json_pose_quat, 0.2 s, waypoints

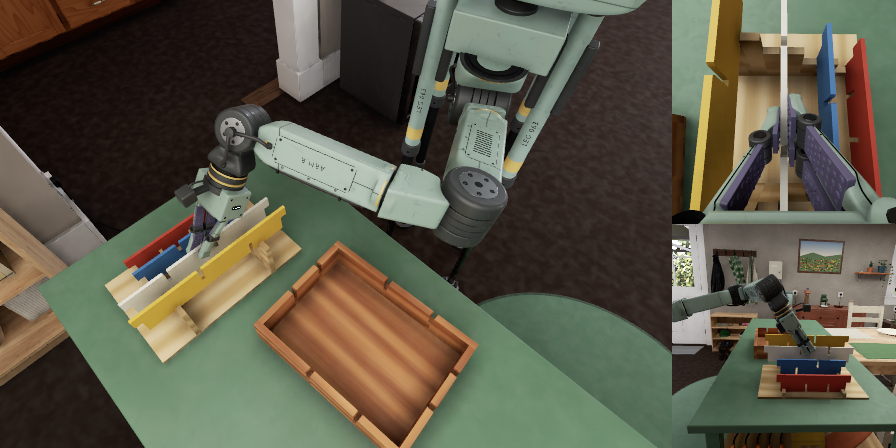R 744 -364 964, 54 -20 -82, -35 -94 0, 5. Camera 986 11 1620, -50 -22 -84, -42 91 1
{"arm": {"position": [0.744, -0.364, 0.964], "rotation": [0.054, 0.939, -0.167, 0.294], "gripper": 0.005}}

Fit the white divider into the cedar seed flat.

{"arm": {"position": [0.744, -0.364, 0.987], "rotation": [0.055, 0.939, -0.167, 0.295], "gripper": 0.000}}
